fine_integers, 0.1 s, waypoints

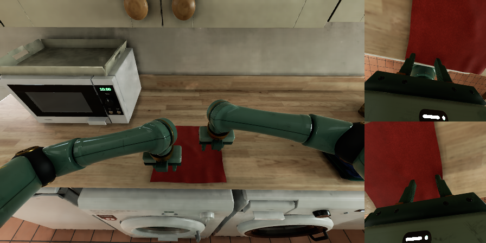R 459 -112 968, 17 0 -99, -1 -100 0, 50. L 377 59 964, 10 0 -99, -1 -100 0, 50. Base. Head 0 46. Camera 120 0 1462, 70 0 -72, 0 -100 0
45876,-11242,96816,31291,-79,2615,5000,37699,5905,96431,-31373,140,-1615,4966,0,0,0,14,7993

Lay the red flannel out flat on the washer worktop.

52314,-9557,97068,31276,-63,2468,5500,37351,4549,96715,-31387,141,-1334,5466,6,3,-1,14,8042
